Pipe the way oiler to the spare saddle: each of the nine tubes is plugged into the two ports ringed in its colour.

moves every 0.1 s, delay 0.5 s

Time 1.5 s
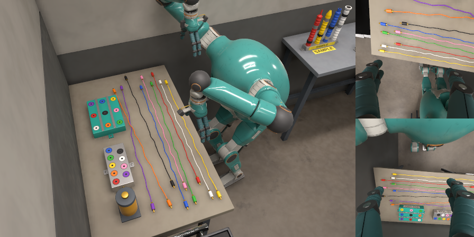C550 R510704532500600500545500410126t500425646i512574647m488574647e479677593 L513727429501600500455501589126t500575645i512426647m488426647e581692407

hold
B500501500
B501505499
B502510497
B502515495
B503519494
B504524493
B504527492
B504530491
B505533490
B506535489
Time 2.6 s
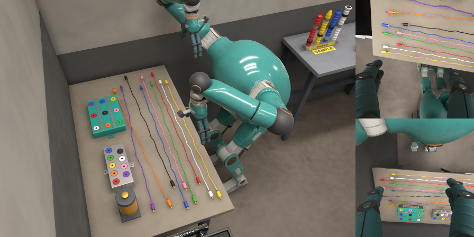C550 R511704529500600500544500410126t500425646i512574647m488574647e481677590 L513727426501600500456501590126t500575645i512426647m488426647e581692403

B506536489
B506537489
B506537489
B506537489
B506536489
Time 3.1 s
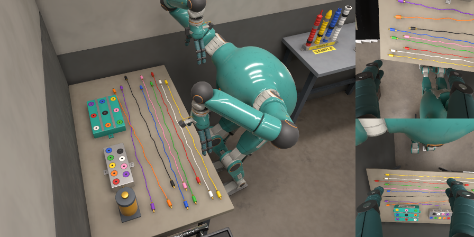C550 R515704517500600500541500409126t500425646i512574647m488574647e487677579 L515727414501600500459501591126t500575645i512426647m488426647e581692389

B505534489
B505531490
B504527492
B504524493
B503520494
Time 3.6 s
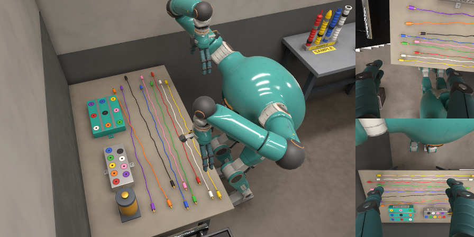C550 R520704500500600500537500407126t500425646i512574647m488574647e495677564 L515727397501600500463501593126t500575645i512426647m488426647e580692370

B503516495
B502511496
B501507498
hold
hold
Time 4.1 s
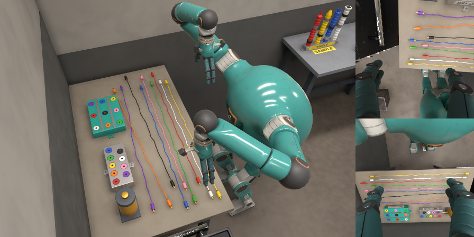C550 R524704487500600500534500406126t500425646i512574647m488574647e500677551 L515728384501600500466501594126t500575645i512426647m488426647e579692355

hold
hold
hold
hold
R500505500e486515489 L499505500e492517495
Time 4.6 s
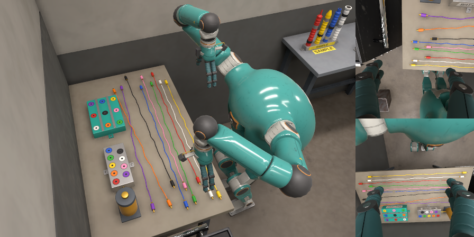C550 R525704482500600500533500405126t500425646i512574647m488574647e502677547 L515728379501600500467500594126t500575645i512426647m488426647e579692349

R499513500e473534477 L499513500e481539489
R497520499e477537480 L499522498500500499500e478551489
R498521499e489528490 L500522499e485543493
R502517501e496520496 L501516501e493528497
R503509501e499511498 L502508501e498513499
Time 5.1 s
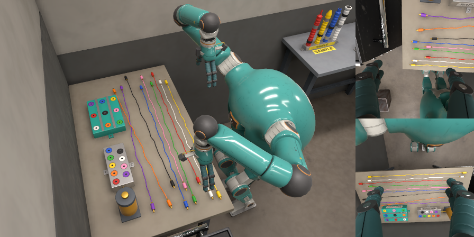C550 R525704482500600500533500405126t500425646i512574647m488574647e502677547 L515728379501600500467501594126t500575645i512426647m488426647e579692349

R502503500 L501501501
hold
hold
hold
hold
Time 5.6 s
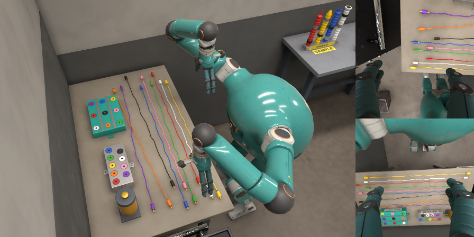C550 R524714482500600500533500406126t500425646i512574647m488574647e493693540 L515737379501600500467501594126t500575645i512426647m488426647e571712345

hold
hold
hold
hold
hold
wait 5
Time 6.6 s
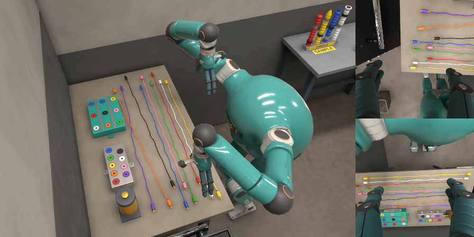C550 R525714482500600500533500406126t500425646i512574647m488574647e493693539 L515737379501600500467501595126t500575645i512426647m488426647e571713345

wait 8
R488509507t500508500i500492500m500492500 L494508497t500492500i500509500m500509500e502500499
R475518513t500512500i500488500m500488500 L489516495500499501500t500488500i500512500m500512500e502500499
R466526516t500511500i500489500m500489500 L487518496500492500500t500489500i500511500m500511500e500500500
R462529517500501501500t500508499i500490499m500490499 L488515496500486499500t500491500i500511500m500511500e498502500
R462529517502507503500t500507500i500489500m500489500e501517531 L489513496500483500500t500493500i500511500m500511500
R463528516503514506500t500506500i500489500m500489500e507508529 L490513496499482500500t500494500i500511500m500511500
R465528515504520509500t500506500i500488500m500488500e507506522 L491513496499481499500t500494500i500511500m500511500
R465528515504523511500t500507500i500489496m500489496e507504518 L491513496500481499500t500494499i500511496m500511496
R464527515504523511500t500508499i500489491m500489491e505505514 L491513496500482499500t500493500i500511492m500511492
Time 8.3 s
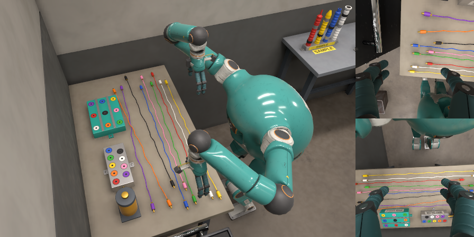C550 R514723487500600500533500405107t500437646i512561647m488561647e490700547 L511744378501600500460501592107t500563646i512439647m488439647e571713345

R465526515505523511500t500508500i500487485m500487485e502506511 L491513496500482500500t500492500i500513485m500513485
R466527516505524511500t500509497i500488488m500488488 L490513496499482500500t500491497i500512488m500512488
R467526517504524511500t500509493i500489493m500489493e500507507 L490513496499482499500t500491493i500511492m500511492
R467526520504524511500t500509489i500490497m500490497e502505507 L490513497500482499500t500491489i500510497m500510497
R467525522504524511500t500512487i500489499m500489499e501506506 L491513497500482500500t500488487i500511499m500511499
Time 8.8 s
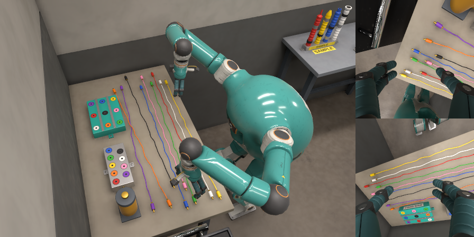C550 R493738496488599508501508400078t500447646i512543645m488543645e493706561 L505750376503600500431502573079t500553646i512457645m488457645e568714345

R468524524505524511500t500511491i500495500m500495500e499508505 L491513496500482500500t500489491i500505500m500505500
R469524525505523511500t500508495i500495500m500495500e499507504 L491513496499481499500t500492495i500505500m500505500
R471523528505523511500t500506499e501505506 L491514496499481499500t500494498
R473520532504524511500t500505500e501507506 L491514496500482500500t500495500
R475518535504524511500t500508500e502508509 L492513496500482500500t500493500
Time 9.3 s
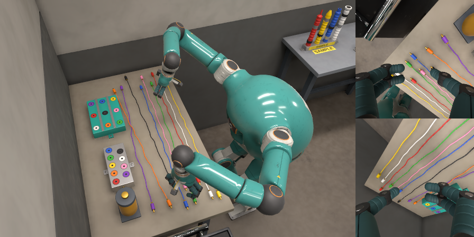C550 R474753506476594525455512412045t500463637i512524631m488524631e493710565 L500758374504600500411504546046t500538637i512475631m488475631e565716346

R478517537505523510500t500508497i500496498m500496498 L492513496500482499500t500495499i500502499m500502499
R480515539505523511500t500503500i500500501m500500501 L492514496500482499500t500489495i500508496m500508496
R481515540505523511500t500504498i500496499m500496499 L493515497499482499500t500498499i500502499m500502499
R482515540504523511500t500500501i500502501m500502501 L494515497499482500500t500493497i500505498m500505498
R484517537504522510500 L496516498500483500500t500502502i500496502m500496502
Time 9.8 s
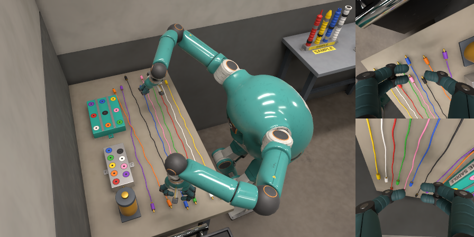C550 R458764522474586544419506442026t500475630i512518630m488518630e493714568 L496765371505600501401505512027t500525630i512482631m488482631e562718347

R488520527503517508500 L497516499500486499500t500502502
R493521515502511505500i500501500m500501500 L498514499500491499500
R497514507502505503500 L499509499500496500500
R499504502501501501500
hold
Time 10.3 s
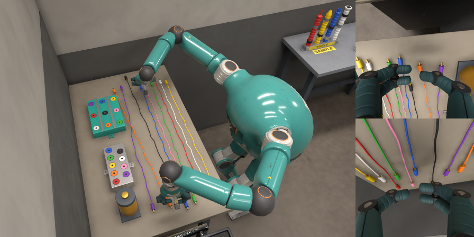C550 R447773544482577561402491482018t500481629i512516630m488516630e494719573 L492773370506600501403506478012t500516627i512487628m488487628e559721347

hold
Li500511503m500511503
Li500495507m500495507
Li500481507m500481507
Li500479507m500479507
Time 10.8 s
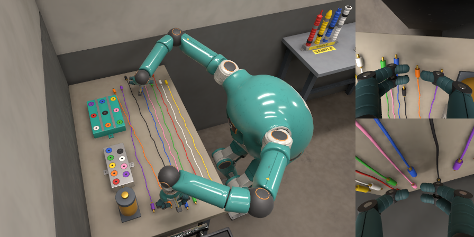C550 R445780550486574566401485496020t500481629i512518631m488518631e493723573 L491778369507600502406507467019t500519629i512483630m488483630e559723347

Li500484506m500484506
Li500490505m500490505
Li500491504m500491504
Li500491504m500491504
Li500490503m500490503
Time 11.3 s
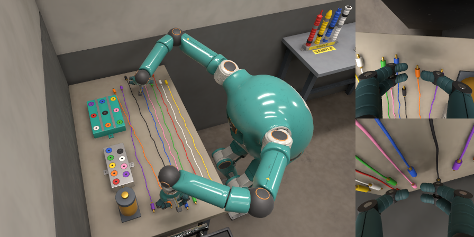C550 R445779550486574566401485496020t500481629i512518631m488518631e493723573 L491778369506600502406507467028t500519629i512474638m488474638e559723347

Li500490502m500490502
Li500490502m500490502
Li500490501m500490501
L500503501i500491501m500491501
L500514502i500491500m500491500
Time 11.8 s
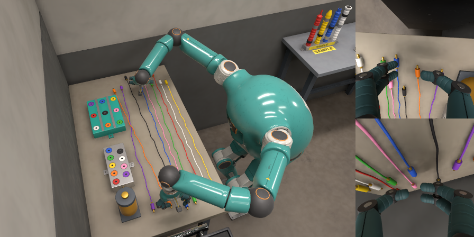C550 R445779550486574566401485496020t500481629i512518631m488518631e493723573 L491778369506600502406507467046t500519629i512456646m488456646e559723347

L500526504i500491500m500491500
L500528503i500491499m500491499
L499523501i500491499m500491499
L494513498i500493499m500493499
L488504496
